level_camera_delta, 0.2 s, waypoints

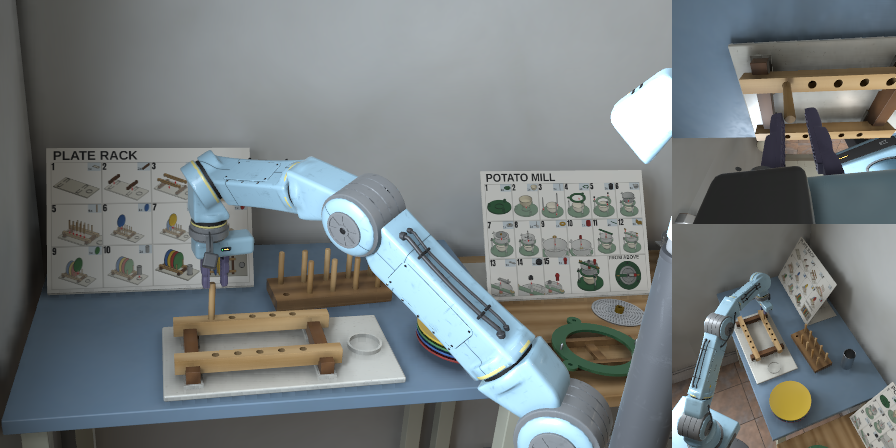R -187 653 1200, 0 100 -1, 92 0 39, 21. Camera 1638, 3 40 92, 100 -6 0

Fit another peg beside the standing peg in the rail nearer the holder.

R518468517
